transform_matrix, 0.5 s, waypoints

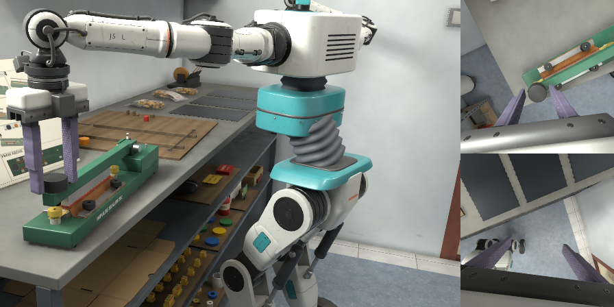R 361 -399 197, 0 0 -100, -13 -99 0, 128. L 45 817 115, 0 0 -100, 13 -99 0, 60. Base. Camera -673 1228 428, 59 -75 -30, -77 -64 5
right matrix: 0.992 -0.126 0.001 0.361 -0.126 -0.992 -0.002 -0.399 0.002 0.002 -1.000 0.197; gripper: 0.128
left matrix: 0.991 0.135 -0.003 0.045 0.135 -0.991 0.002 0.817 -0.003 -0.003 -1.000 0.115; gripper: 0.060
base: 0.000 0.000 0.000

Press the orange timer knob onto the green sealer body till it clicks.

left matrix: 0.991 0.135 -0.002 0.053 0.135 -0.991 0.001 0.812 -0.002 -0.001 -1.000 0.147
